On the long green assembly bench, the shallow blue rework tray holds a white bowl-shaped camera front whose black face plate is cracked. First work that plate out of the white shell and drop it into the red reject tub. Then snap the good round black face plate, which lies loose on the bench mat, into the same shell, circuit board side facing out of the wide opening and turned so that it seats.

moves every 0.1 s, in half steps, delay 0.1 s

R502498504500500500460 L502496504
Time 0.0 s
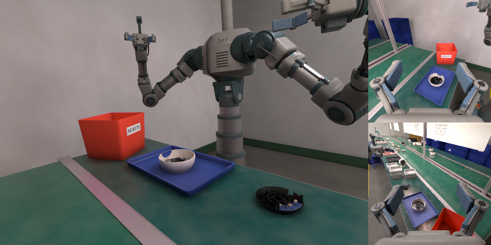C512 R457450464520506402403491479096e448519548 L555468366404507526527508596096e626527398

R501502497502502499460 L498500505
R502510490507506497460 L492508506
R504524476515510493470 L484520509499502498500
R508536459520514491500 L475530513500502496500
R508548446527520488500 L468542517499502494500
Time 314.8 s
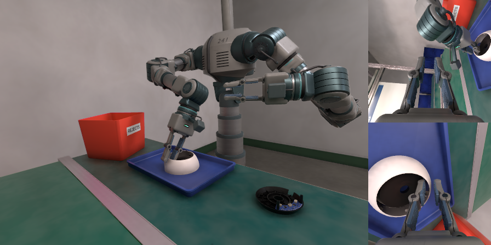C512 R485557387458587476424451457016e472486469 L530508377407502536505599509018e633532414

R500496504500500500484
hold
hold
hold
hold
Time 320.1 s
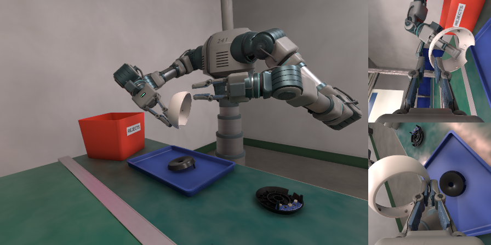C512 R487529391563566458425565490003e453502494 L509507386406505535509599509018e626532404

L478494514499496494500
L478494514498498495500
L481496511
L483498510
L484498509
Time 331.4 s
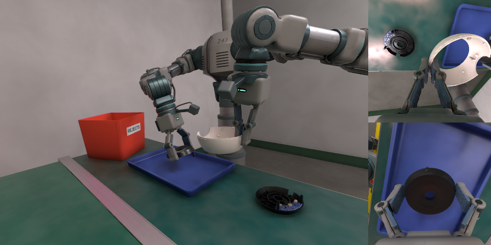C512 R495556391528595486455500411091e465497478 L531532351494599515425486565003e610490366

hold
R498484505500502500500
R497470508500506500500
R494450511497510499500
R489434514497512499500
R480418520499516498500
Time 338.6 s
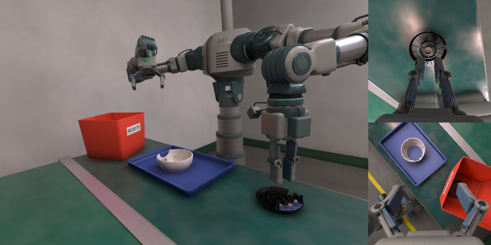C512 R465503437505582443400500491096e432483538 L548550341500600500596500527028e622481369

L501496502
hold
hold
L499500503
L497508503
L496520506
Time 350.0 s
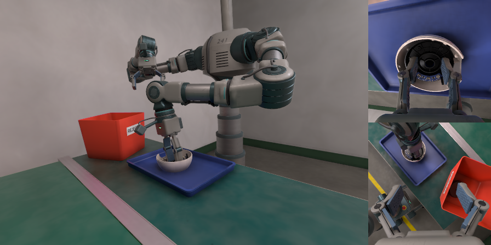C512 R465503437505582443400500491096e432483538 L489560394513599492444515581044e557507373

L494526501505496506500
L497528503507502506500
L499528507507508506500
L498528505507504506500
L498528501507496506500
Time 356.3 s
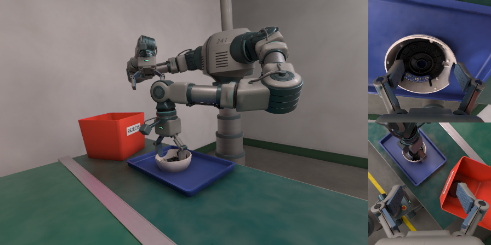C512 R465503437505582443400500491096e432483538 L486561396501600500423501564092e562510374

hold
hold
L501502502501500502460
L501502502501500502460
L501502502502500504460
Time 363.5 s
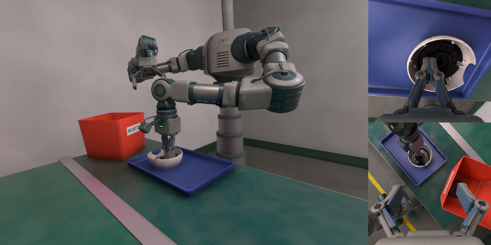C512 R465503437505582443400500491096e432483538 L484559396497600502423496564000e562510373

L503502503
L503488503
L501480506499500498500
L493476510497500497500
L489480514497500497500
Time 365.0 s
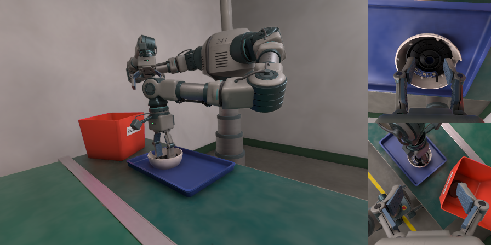C512 R465503437505582443400500491096e432483537 L480559400505600496430506571054e553509376

L501514502
L501508502
L503504501
hold
hold
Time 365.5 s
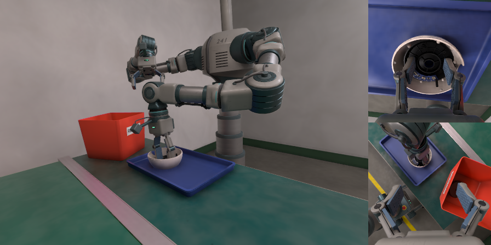C512 R465503437505582443400500491096e432483537 L480561400505600495429507570054e553510377

L501502502500500500483
hold
hold
L503504501
hold
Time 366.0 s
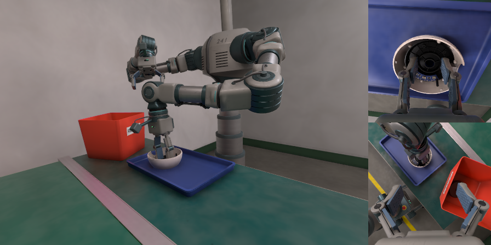C512 R465503437505582443400500491096e432483537 L480561400506600494429508570044e552510377

L503504501501500502492
hold
hold
L503510501503500503500
L502514499504500505500
L500518500505500506500
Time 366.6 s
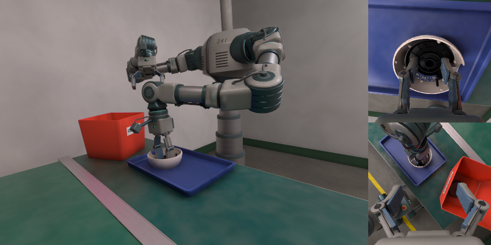C512 R465503437505582443400500491096e432483537 L480561400505600495429508571044e553510377

L500524500505500506500
R499500498 L500528500508500507500
L499532503508500507500
L499534503508500507500
L499536503509500509500
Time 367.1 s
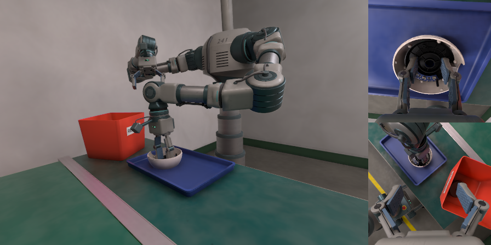C512 R465503438505582443400500491096e432483538 L480561400504600495429506570044e553510377

hold
L499538503
hold
hold
L501528502504500498500
L501520502501500493500
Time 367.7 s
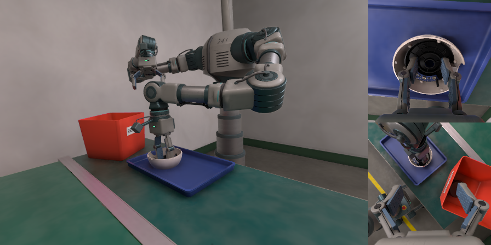C512 R465503438505582443400500491096e432483538 L480561400504600494429507570044e553510377

L503512501501500493500
L503504501501500497500
L503502501501500502500
L503502501502500504500
L501504502504500505500
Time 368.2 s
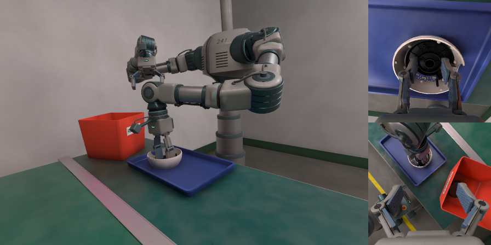C512 R465503437505582443400500491096e432483538 L480561400506600495429507570044e552510377

L501506502505500506500
L499510503
L499512503505502506500
L499514503
L499516503506500508500
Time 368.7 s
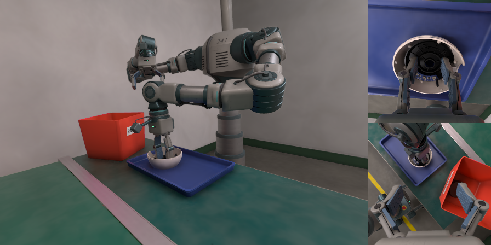C512 R465503437505582443400500491096e432483538 L480561400504600496429505570044e553510377

hold
hold
L499522503506502504500
L499528503508502503500
L499532503509500505500
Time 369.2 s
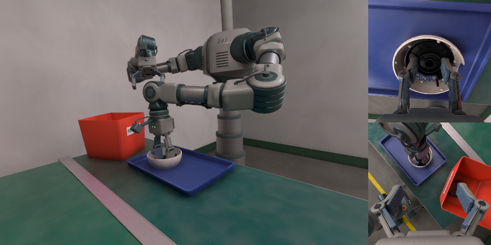C512 R465503438505582443400500491096e432483538 L480561400504600496429505570044e553510377

L499536503510500507500
L499540503
L499542503510502508500
L496544500510504508500
L494544496510506507500
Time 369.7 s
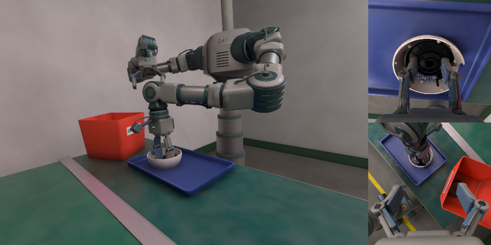C512 R466502438505582443400499491096e432483537 L480561400503600497429505570044e553510377

L499544503510500507500
L504544509510494507500
L500544504510500507500
L497544499510506507500
L500544504510502507500
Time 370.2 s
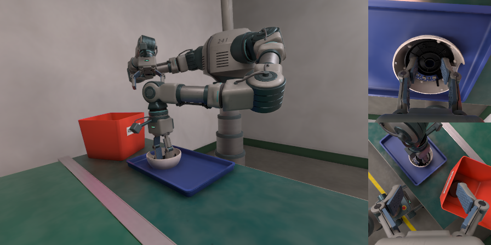C512 R466503438505582443400499491096e432483537 L479561400503600497429504570044e553510377

L503544512510494507500
L502544510509496505500
L501544506511502504500
hold
hold
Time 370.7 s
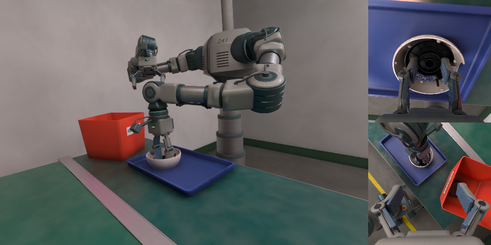C512 R466502438505582443400499491096e432483537 L479561400502600496428504570044e553510377

hold
L502534504506502499500
L501522502501500497500
L503512501500500496500
L504504500498500496500
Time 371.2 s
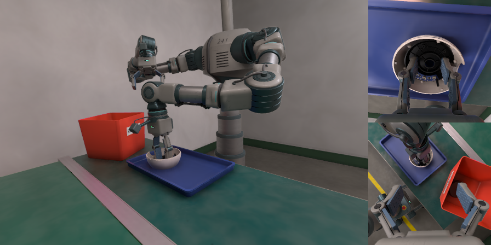C512 R465503437505582443400500491096e432483538 L479561400505600496428506570044e552510377

L508502499499500498500
L513502494
L521502488
L526502486
L527502483
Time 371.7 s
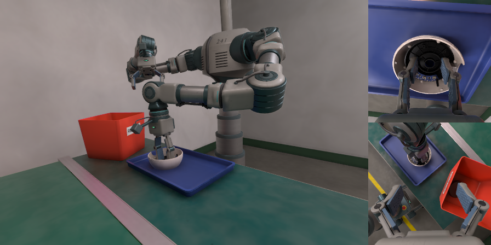C512 R465503437505582443400500491096e432483538 L482561398505600495429507570044e555510376

L527502483
L527502483
L527502483
L522502486
L517502490
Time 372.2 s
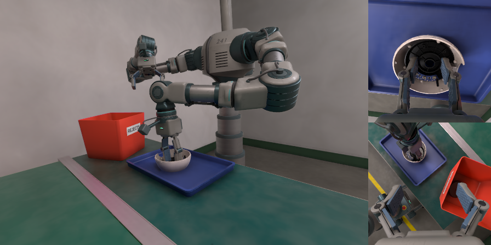C512 R465503437505582443400500491096e432483538 L488561394505600495429507570044e561509373

hold
hold
hold
L504504500502500499510
hold
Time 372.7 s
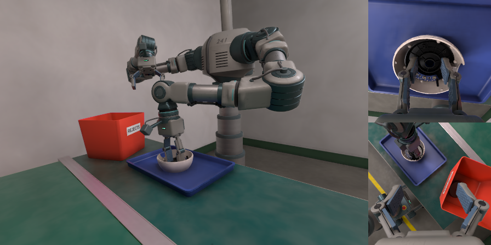C512 R465503437505582443400500491096e432483538 L489561393506600495429507570046e562509372

hold
hold
L501496502
L501488502
L501480502
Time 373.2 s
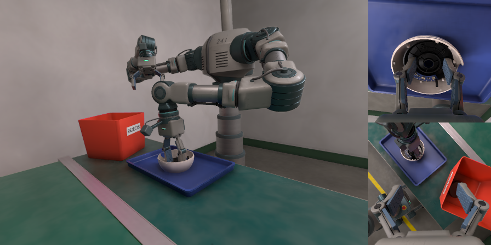C512 R465503437505582443400500491096e432483538 L489560393506600496429507570054e562508372

L503472501
L503476501
L501486502
hold
hold
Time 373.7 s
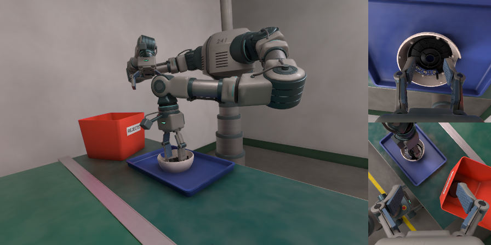C512 R465503437505582443400500491096e432483538 L489556393506600496429507570054e562507372

hold
L501498502498500501460
L501498502498500501460
L501498502500500500460
L503498501500500500466
hold
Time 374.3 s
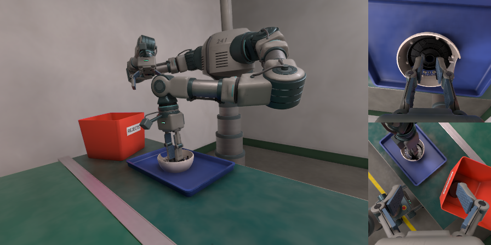C512 R465503437505582443400500491096e432483538 L489557393506600495429507570005e562507372

hold
L500496500
L500496500500502500500
L501496502502510499500
L501494502502522499500
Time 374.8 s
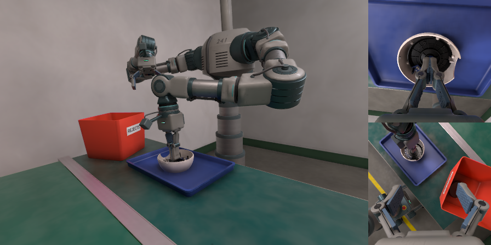C512 R465503437505582443400500491096e432483538 L489556393506600496431507572000e562507371

L502492499503534501500
L504492498503546501500
L505494498503556501500
L506496495502560499500
L506496495503560501500
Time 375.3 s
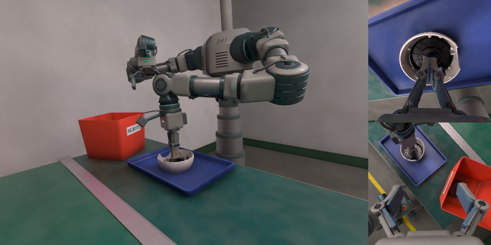C512 R465503437505582443400500491096e432483538 L490555392504600495469505595000e564504370

L508496494504562500500
L509498491504562500500
L507498492503562501500
L507498492502562499500
L509498491504562498500
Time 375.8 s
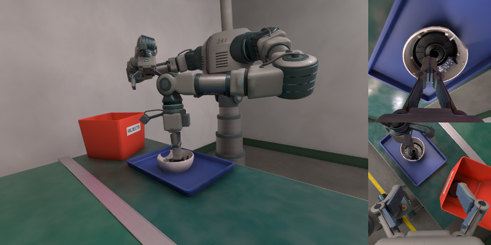C512 R465503437505582443400500491096e432483538 L492556390501600497526503597000e567500367

L511500491504560500500
L512502488503560501500
L512502488503558501500
L509500491503552501500
L508500494502540499500
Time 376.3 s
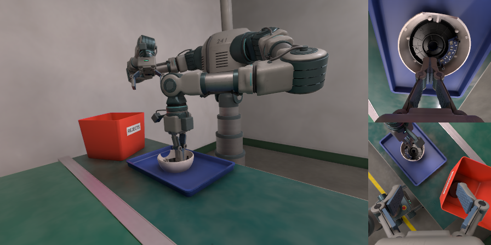C512 R465503437505582443400500491096e432483538 L495556387500600499572501569000e571498365

L505500498502528499500
L504498498502516499500
hold
hold
hold
L501502502
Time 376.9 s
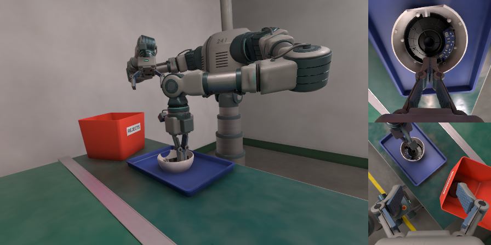C512 R465503437505582443400500491096e432483538 L495557386500600500581500559000e572497365

L501508502
L501512502
L502512504
L500516504
L500522504500500500500
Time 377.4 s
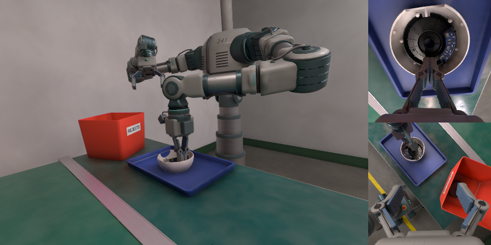C512 R465503437505582443400500491096e432483538 L495558386500600500581500559000e572498365

L498524505
L498526505
hold
hold
L499530507
L499534507
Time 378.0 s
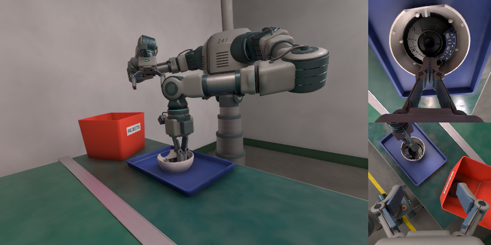C512 R465503437505582443400500491096e432483538 L495558386501600499581500559000e571498366

L499538507
L497540508
L497542508
L497544508
hold
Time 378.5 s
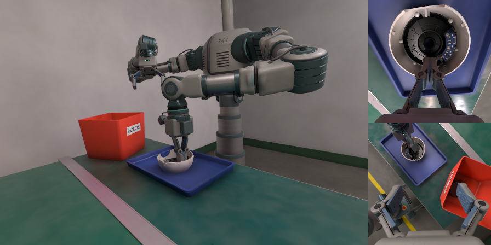C512 R466503438505582443400499491096e432483537 L495559386501600498581501559000e570498366

hold
L500544511
L503544512
L507544515
hold
L503544512
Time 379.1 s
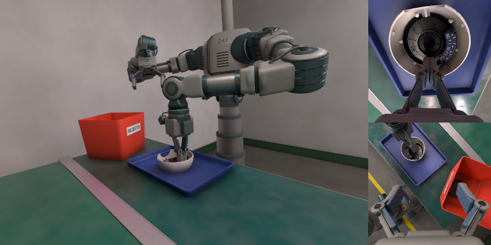C512 R465503437505582443400500491096e432483537 L495559386500600497581502559000e571498366

L497544508
L491544504
L487544500
hold
hold
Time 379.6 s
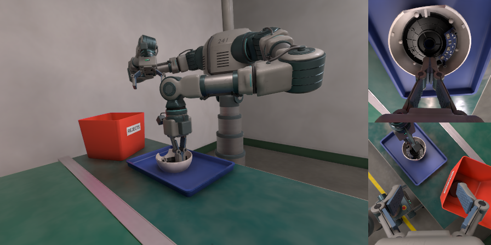C512 R465502438505582443400499491096e432483537 L494559386501600498581500559000e569499366

L502544505
L509544509
L513544514
L518544516
hold
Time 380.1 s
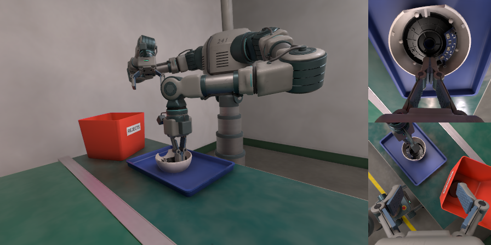C512 R465503437505582443400500491096e432483537 L494559386499600497581503559000e571499366

hold
L509542511
L505542506
L499542503
L496542500
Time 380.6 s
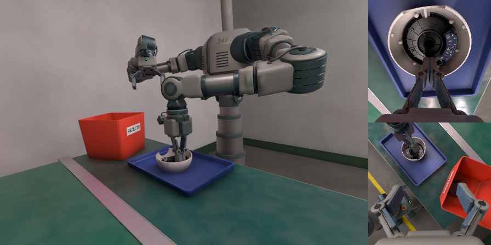C512 R465502438505582443400499491096e432483537 L494559386500600498581501559000e570499366

hold
hold
L503542503
L507542506
L508542507
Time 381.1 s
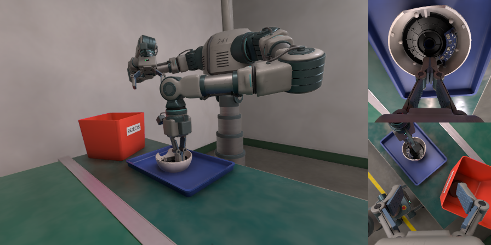C512 R465503438505582443400500491096e432483537 L494559386500600498581501559000e570499366

hold
hold
L507544510
L506544513
L509546516
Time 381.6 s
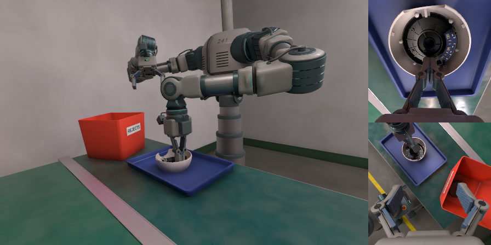C512 R465503438505582443400500491096e432483537 L494559387499600497581502559000e570499366

L511546519
hold
L508544518
L502544514
L496544511
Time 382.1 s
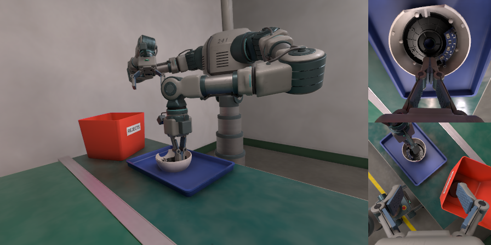C512 R465503437505582443400500491096e432483537 L494559387500600497581502559000e569499366

L491544509
L488544508
L490544507
L495544509
L501544513
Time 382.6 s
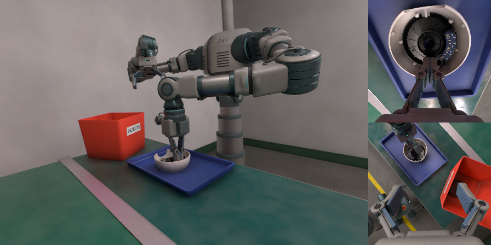C512 R466502438505582443400499491096e432483537 L492559387501600498581500559000e567499367

L506544517
L510544522
L512544525
hold
L508544518
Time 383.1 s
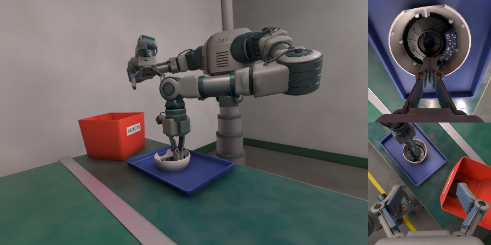C512 R465503437505582443400500491096e432483537 L493559389499600497581503559000e568499367

L501544513
L495544509
L491544509
L487544506
L490544507
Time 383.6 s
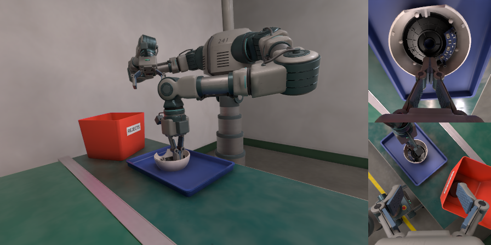C512 R466502438505582443400499491096e432483537 L491559389501600498581500559000e566500367

L494544507
hold
hold
L498500501500500500500
hold
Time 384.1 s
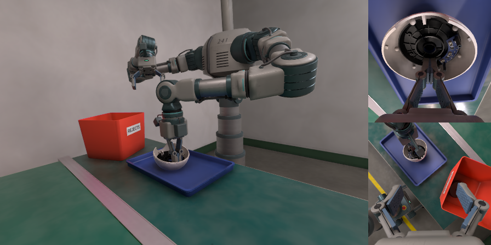C512 R465503437505582443400500491096e432483538 L491561389501600499581500559000e566500367

R501498502
hold
hold
hold
L502500504
L500500504
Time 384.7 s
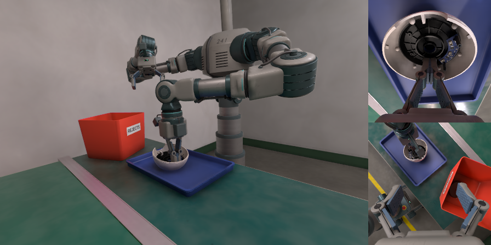C512 R465503437505582443400500491096e432483538 L490561389500600499581500559000e566500367

L500498504
L499498507
hold
L500498504
L500496504
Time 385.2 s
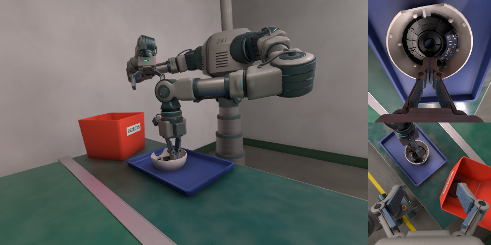C512 R465503437505582443400500491096e432483538 L490560390501600499581500559000e566500367

L500494504
L498490505
L497488508503500501500
L497486508
L497486508
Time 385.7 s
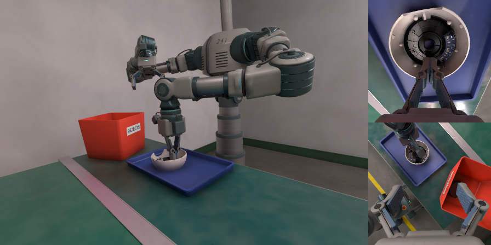C512 R465503437505582443400500491096e432483538 L489558391500600500581500559000e565500367

hold
hold
hold
L499496503500492500500
L498496505500482500500
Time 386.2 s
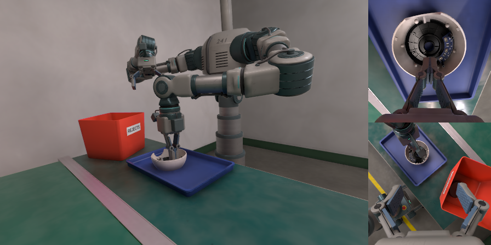C512 R465503437505582443400500491096e432483538 L489557392500600500580500559000e564499368

L497496508500470500500
L496496511500456500500
L494496511500444500500
L493498510498438501500
L495498509498436501500
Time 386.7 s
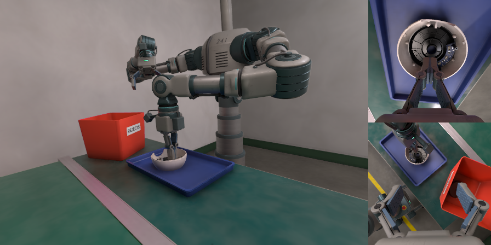C512 R465503437505582443400500491096e432483538 L487557393500600501552499585000e563502369

L497498508498434501500
L497498508500432500500
L497498508500434500500
L496498506498434501500
L497500508498434501500
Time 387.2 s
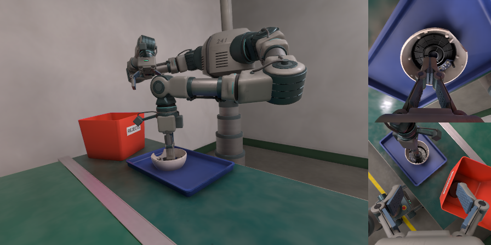C512 R465503437505582443400500491096e432483538 L486557395500600500493500600000e562505371

L497500508500434500500
L497500508500434500500
L496502506500440500500
L498500505498450501500
L500498504500464500500
